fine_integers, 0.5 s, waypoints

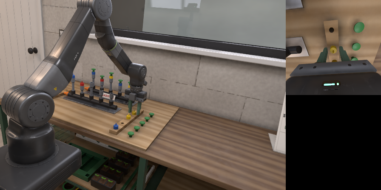R 563 -150 48, 0 0 -100, -1 -100 0, 39. Base. Camera -348 -562 508, 87 36 -34, 41 -91 10
56339,-14985,4797,31412,-89,-76,3915,0,0,0

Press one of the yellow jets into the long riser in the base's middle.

56312,-14927,4504,31394,-90,-44,16,0,0,0
